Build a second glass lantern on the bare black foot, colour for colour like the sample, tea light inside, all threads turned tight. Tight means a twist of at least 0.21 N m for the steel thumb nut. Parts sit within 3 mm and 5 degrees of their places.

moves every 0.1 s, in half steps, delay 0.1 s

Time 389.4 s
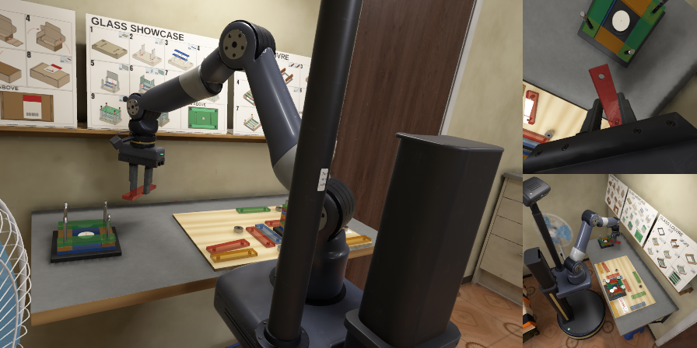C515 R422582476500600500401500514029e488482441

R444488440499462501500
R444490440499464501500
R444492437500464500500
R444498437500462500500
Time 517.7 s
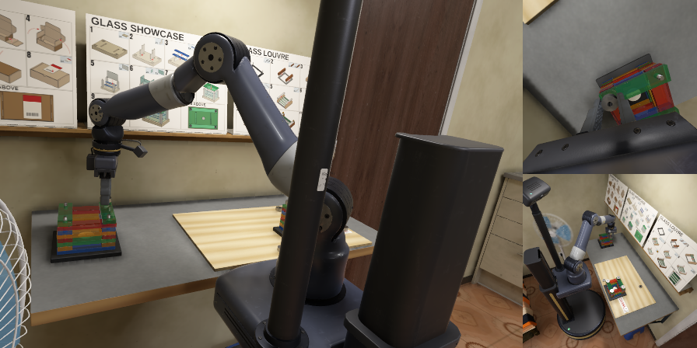C515 R408588467500600500511500401028e477489439

R503498500500608500500
R503498500499608501500
R503498500499608501500
R503500500499610501500
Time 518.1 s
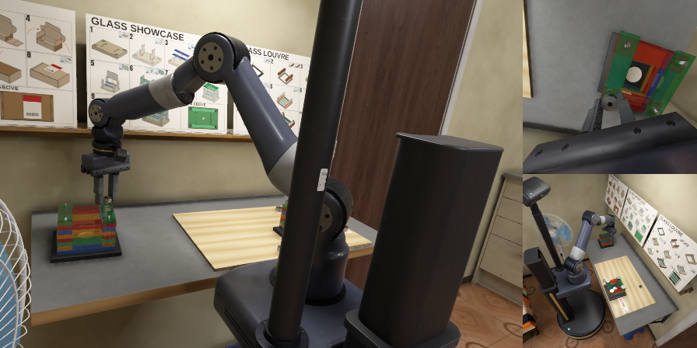C515 R408588467500600500442500418028e477489438

R503500500499608501500
R503500500499610501500
R503500500499610501500
R504500501499608501500
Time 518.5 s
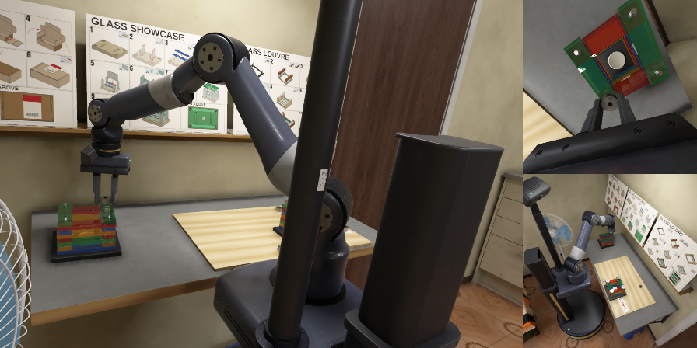C515 R408588467501600500400501498028e477489438

R504500501500608503500
R504500501500610503500
R504498501499608501500
R504498501499610501500
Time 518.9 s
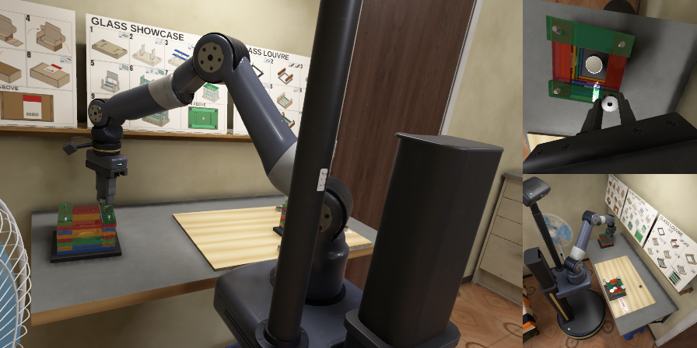C515 R408588467500600500424500565028e477489439

R504498501500610500500
R504498501500602500500
R504498501500564500500
hold
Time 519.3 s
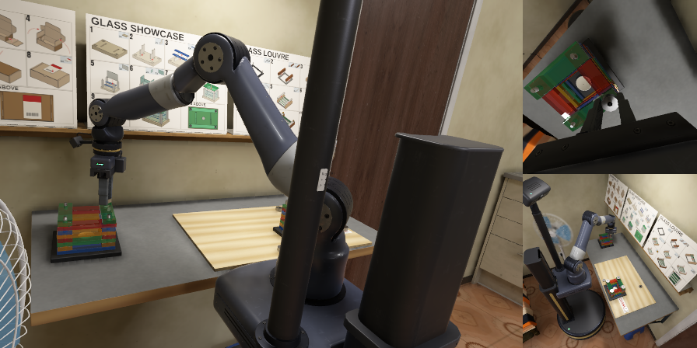C515 R408588467500600500495500600028e477489439

R504498501500504500500
hold
hold
R503498500500500500500
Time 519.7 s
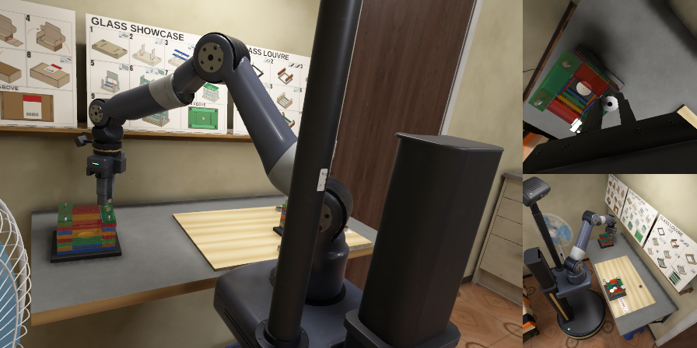C515 R408588467500600500505500600028e477489439

hold
hold
hold
R503498500500500500500
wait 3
R503498500500500500510
R503498500500500500508
R503498500500498500500
R503498500
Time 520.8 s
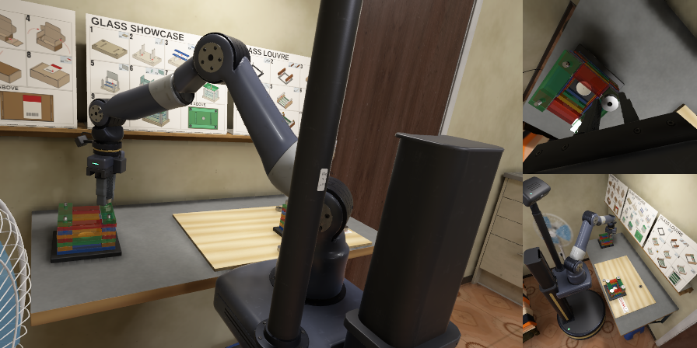C515 R408588467500600500505500600036e477489439

R503498500500498500500
R503498500500470500500
R503498500500426500500
R503498500500400500500
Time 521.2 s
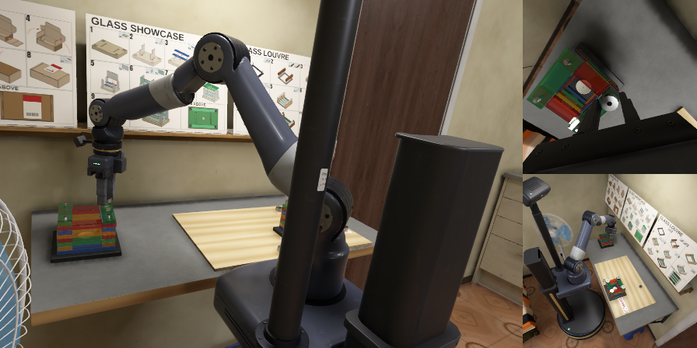C515 R408588467500600500495500600036e477489439

R503498500501394501500
R503498500501392501500
R501498499501390499500
R501498499501390499500
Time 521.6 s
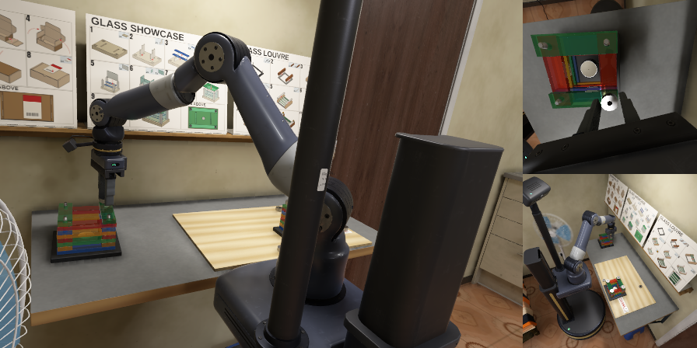C515 R408588467500600500419500559036e477489439

R503498500500390500500
R503498500500390500500
R503498500500390500500
R503498500501392499500
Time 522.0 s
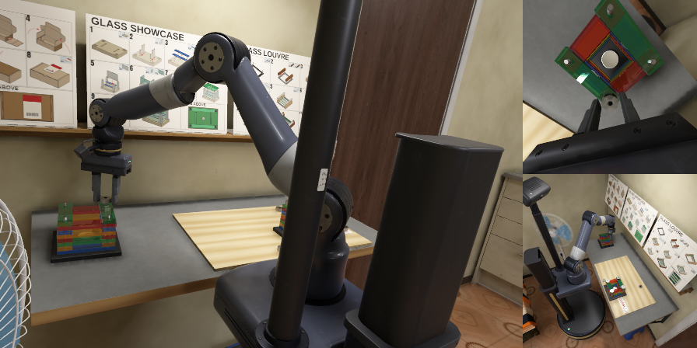C515 R408588467500600500400500490036e477489439

R503498500503392500500
R501498499501390501500
R503498500500392500500
R503498500501392499500
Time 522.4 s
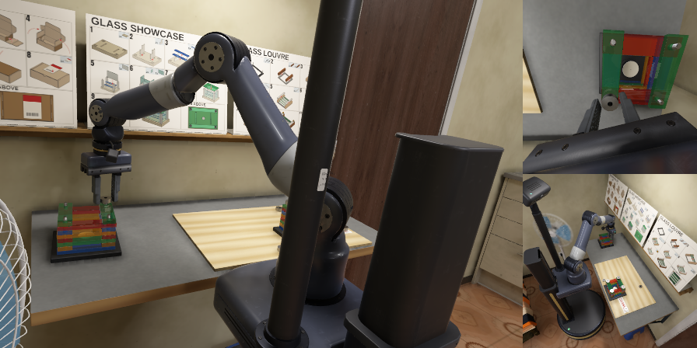C515 R408588467500600500449500414036e477489439

R503498500501392499500
R503498500500392500500
R503498500500392500500
R503498500501392499500
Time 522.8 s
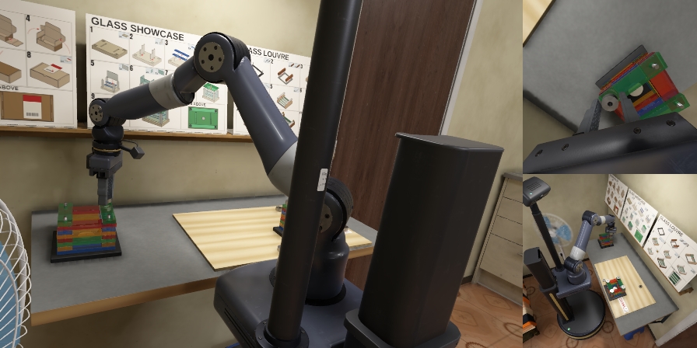C515 R408588467500600500519500402036e477489439

R501498499503390500500
R501498499501392501500
R503498500500392500500
R503498500501390499500
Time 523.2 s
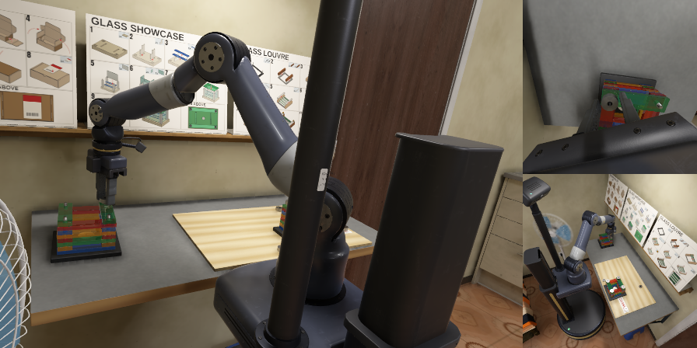C515 R408588467500600500590500457036e477489439

R503498500501392499500
R503498500500392500500
R503498500500392500500
R503498500501420501500
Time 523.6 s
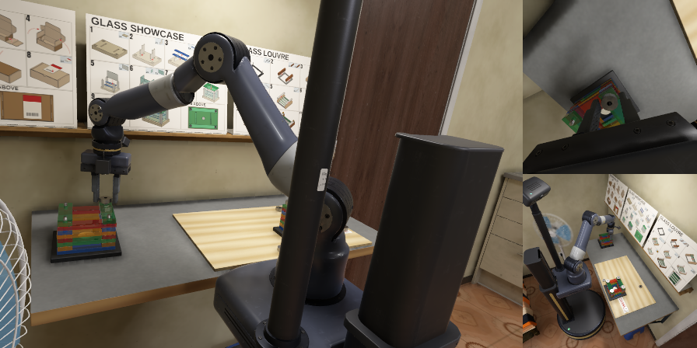C515 R408588467500600500593500537036e477489439

R503498500501464501500
R503498500
R501498499500500500481
hold
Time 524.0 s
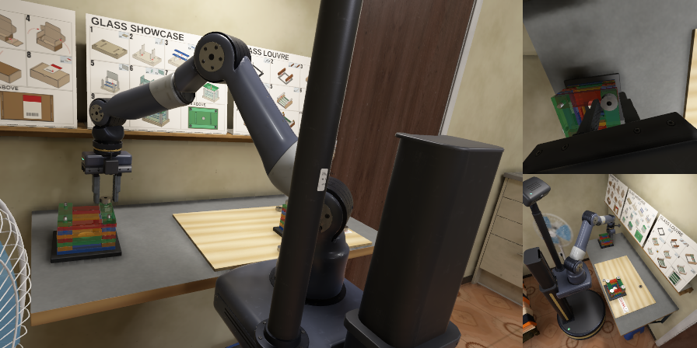C515 R408588467500600500580500560036e477489438

R503500500
hold
hold
R503500500500530500500
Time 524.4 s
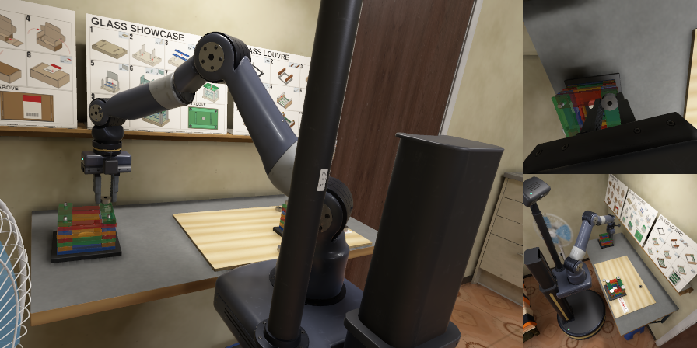C515 R408588467500600500580500560027e477489438

R503500500499574501500
R503500500499600501500
R504500501499608501500
R504500501497608500500
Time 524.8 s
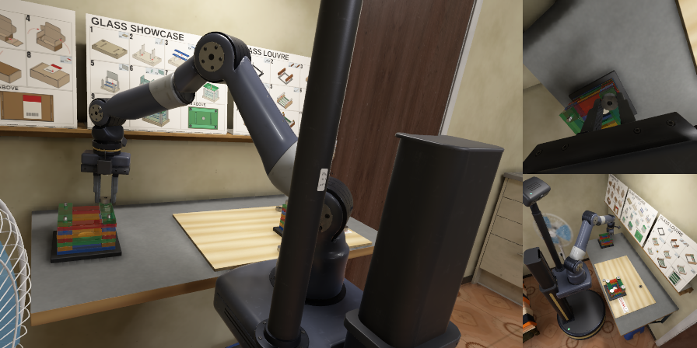C515 R408588467500600500600500507026e477489438

R504500501497608500500
R504500501500608500500
R504500501500608500500
R504500501499610501500
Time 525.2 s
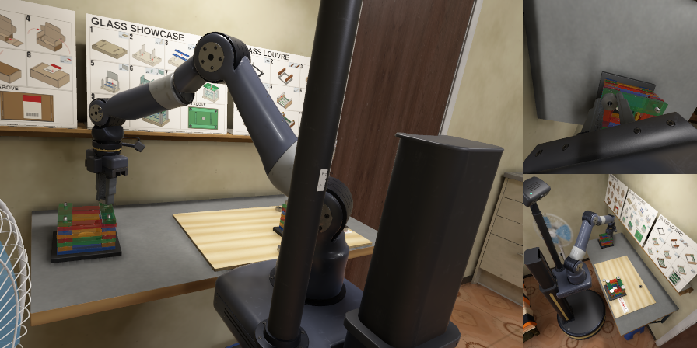C515 R408588467500600500580500439026e477489438

R504500501499610501500
R504500501497610500500
R504500501497608500500
R506500500497610500500
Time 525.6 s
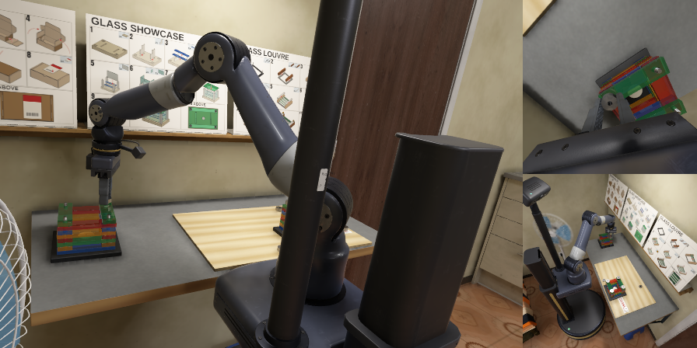C515 R408588467500600500498500400026e477489439

R506500500497610500500
R506500500497608500500
R506500500499608501500
R504500498499608501500
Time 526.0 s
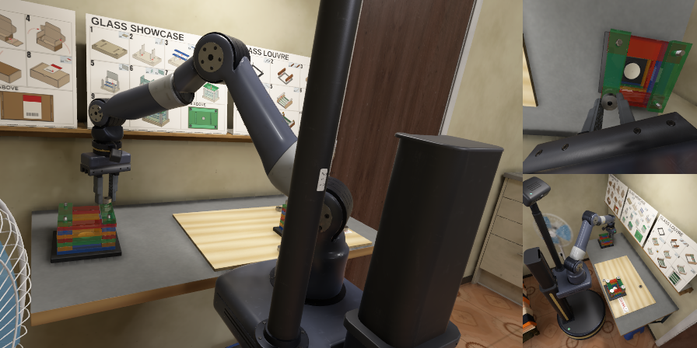C515 R408588467500600501425500434026e477489438

R504500498499608501500
R504500498499608501500
R504500498497610503500
R504500498497610503500
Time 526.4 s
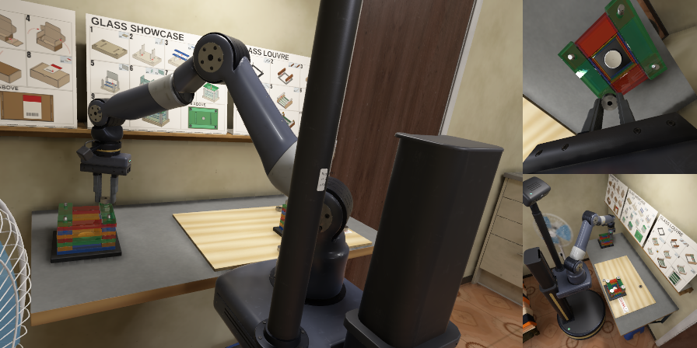C515 R408588467501600501401500510026e477489439

R503498500499610501500
R503498500499608501500
R503498500499608501500
R503498500499608501500
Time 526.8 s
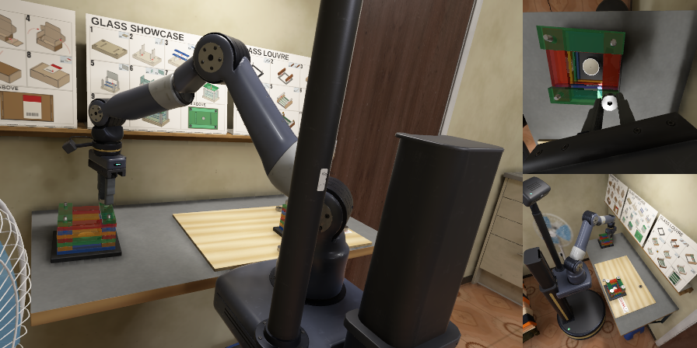C515 R408588467500600500433500574026e477489439

R503498500499608501500
R503498500499580501500
R503498500499536501500
hold
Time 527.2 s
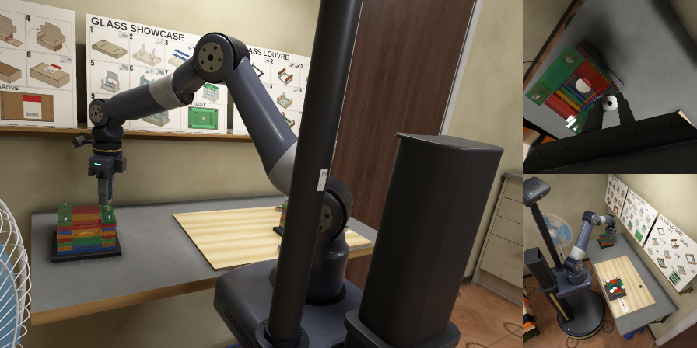C515 R408588467500600500503500600026e477489439

hold
R503498500500500500510
hold
hold
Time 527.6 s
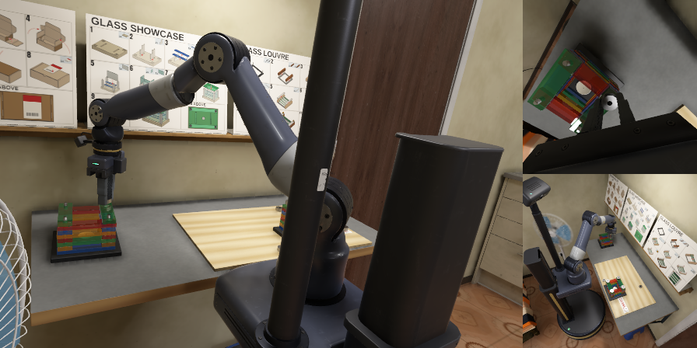C515 R408588467500600500504500600035e477489439

hold
R501498499500490500500
R501498499500450500500
R503498500500410500500
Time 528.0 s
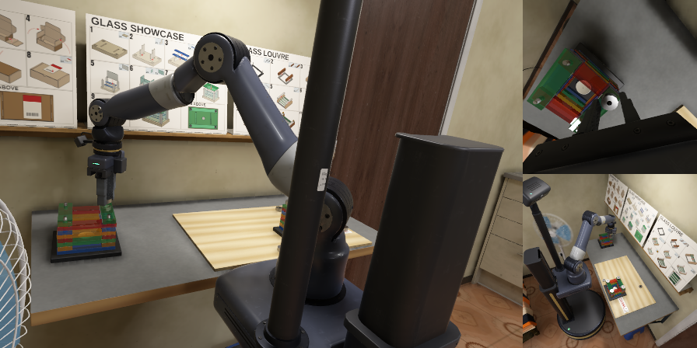C515 R408588467500600500496500600036e477489439

R503498500501394501500
R503498500501390501500
R503498500500392500500
R503498500501392499500
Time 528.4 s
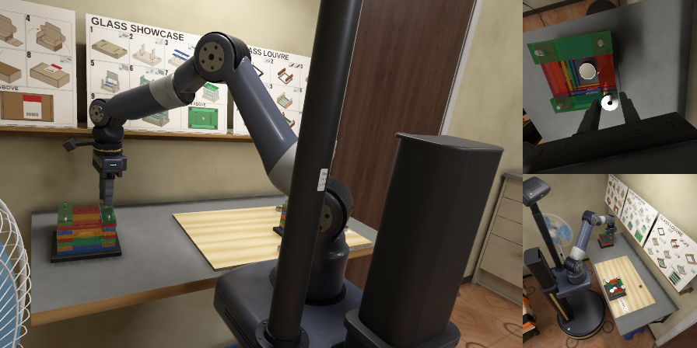C515 R408588467500600500425499567036e477489439

R503498500501392499500
R501498499500390500500
R501498501500392500500
R503498500501392499500
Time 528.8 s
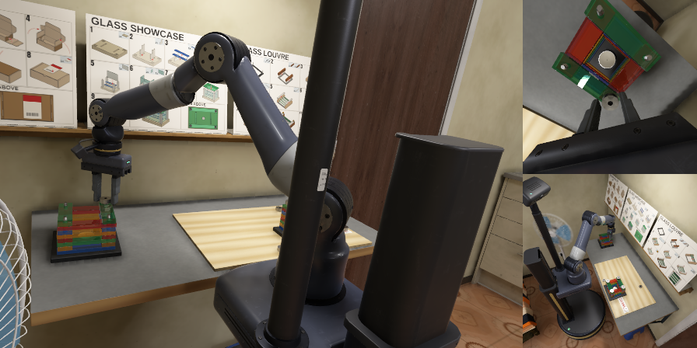C515 R408588467500600500401500490036e477489439

R503498500501392499500
R501498499500390500500
R503498500500390500500
R503498500500392500500
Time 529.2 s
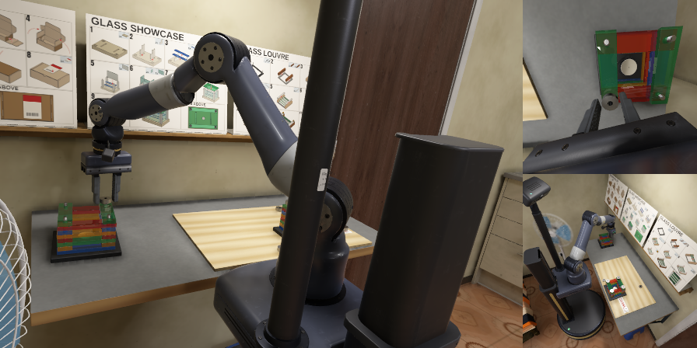C515 R408588467500600500440500420036e477489439

R503498500501392501500
R503498500503392500500
R503498500501390499500
R501498499501390499500
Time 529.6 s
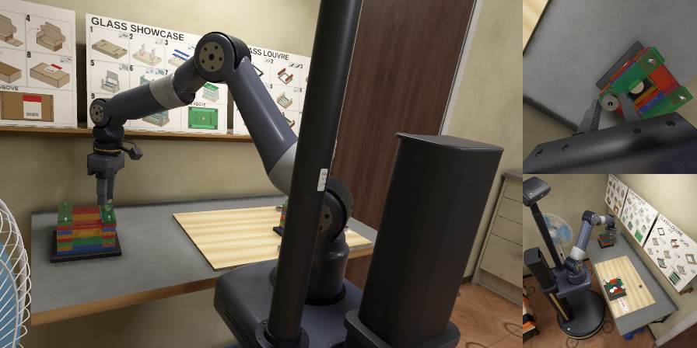C515 R408588467500600500518500402036e477489439

R503500500500390500500
R503498500500392500500
R503498500500392500500
R501498499501392501500
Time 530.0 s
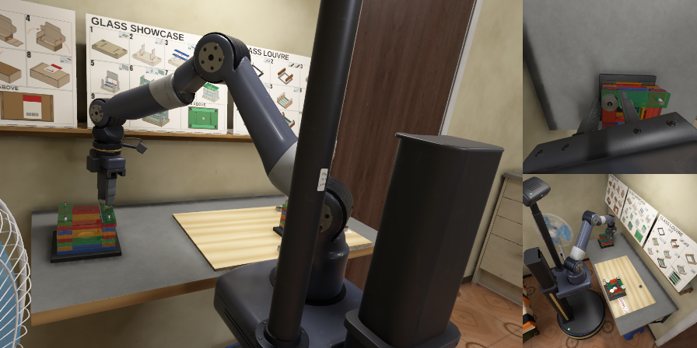C515 R408588467500600500585500447036e477489439

R503498500501392501500
R503498500503392500500
R503498500501390499500
R501498499501400499500
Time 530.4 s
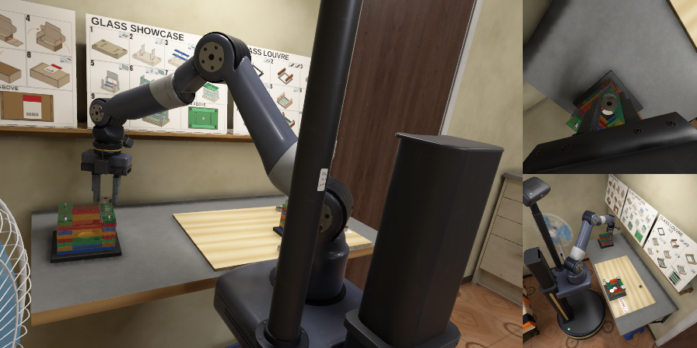C515 R408588467500600500599500517036e477489439

R503498500500442500500
R503498500500482500500
hold
R503498500500500500481
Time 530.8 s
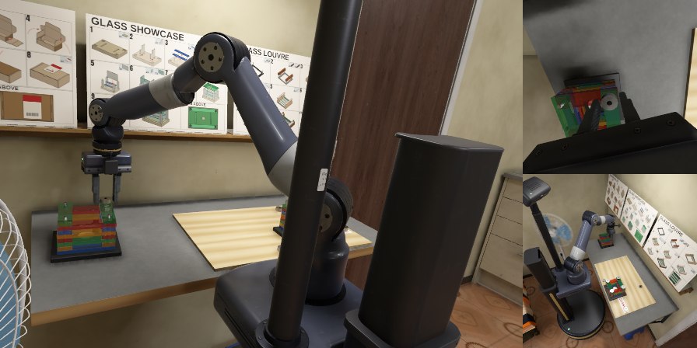C515 R408588467501600500580499560036e477489439

hold
hold
hold
R503500500501512501500
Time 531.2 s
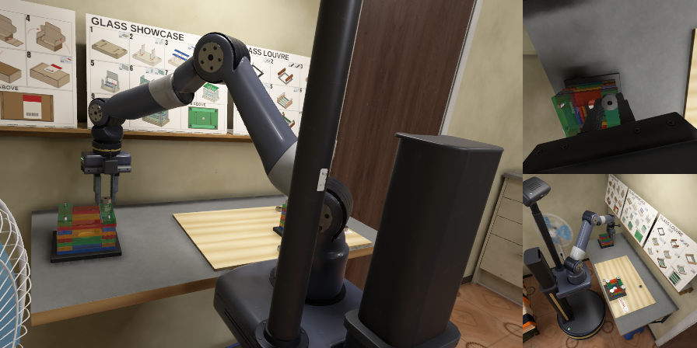C515 R408588467500600500580500560026e477489439

R503500500499552501500
R503500500499590501500
R503500500499606501500
R503500500499610501500
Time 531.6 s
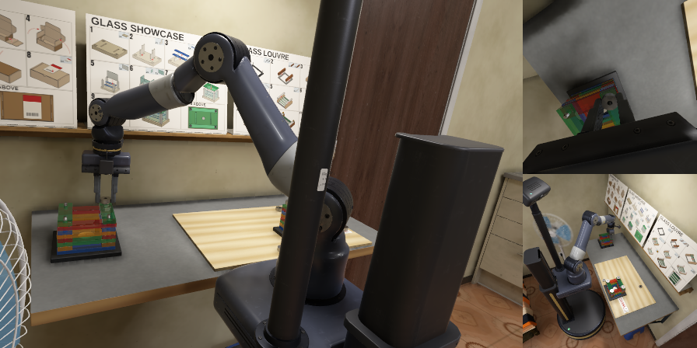C515 R408588467500600500599500517026e477489438

R504500501499608501500
R504500501499608501500
R504500501499608501500
R504500501499608501500
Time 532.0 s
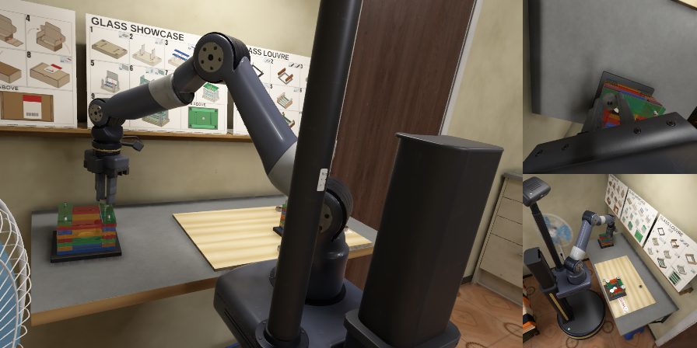C515 R408588467500600500579500439026e477489439

R504500501499610501500
R504500501499610501500
R504500501500610500500
R504500501500608500500
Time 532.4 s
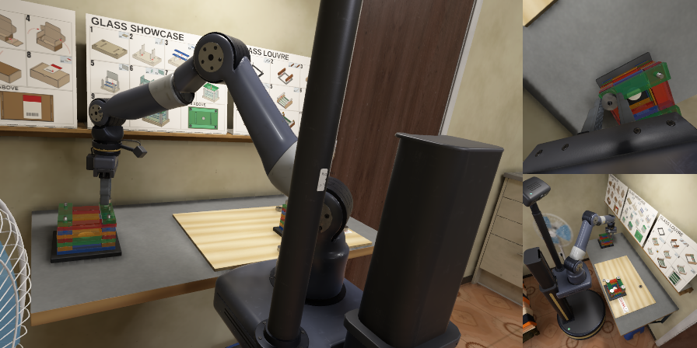C515 R408588467500600500508500400026e477489439

R504500501499608501500
R504500501499610501500
R503500500499608501500
R503500500497608500500
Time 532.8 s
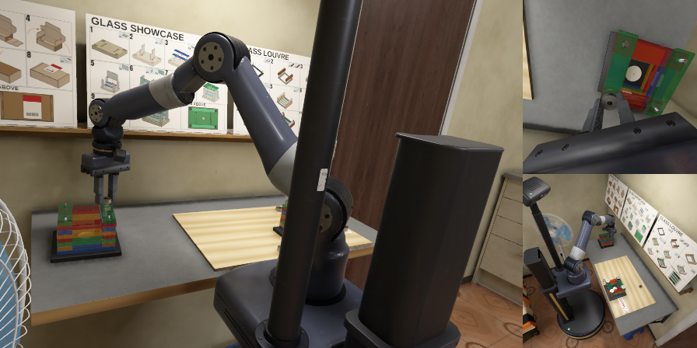C515 R408588467500600501433501426026e477489438

R503500500499610501500
R503500500499610501500
R503500500499608501500
R503500500499610501500
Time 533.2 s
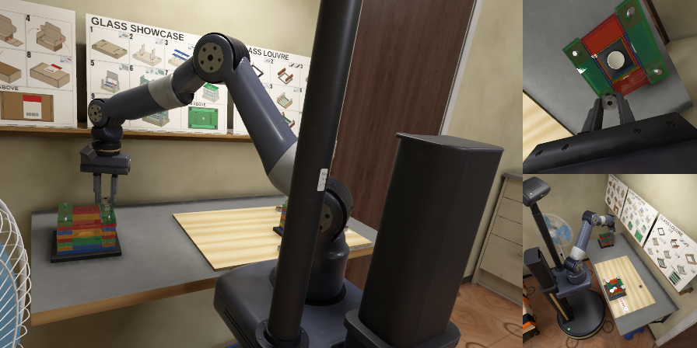C515 R408588467501600501400501501026e477489439

R503500500500608503500
R503500500500608503500
R503500500500608503500
R503500500500608503500
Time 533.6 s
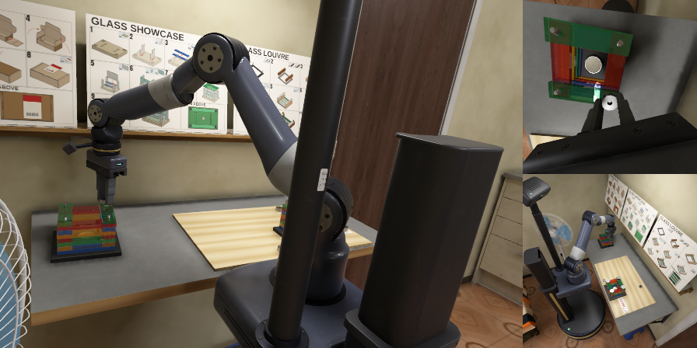C515 R408588467501600500433500574026e477489439

R503500500500610503500
R503500500500600503500
R503498500500558503500
R503498500499518501500
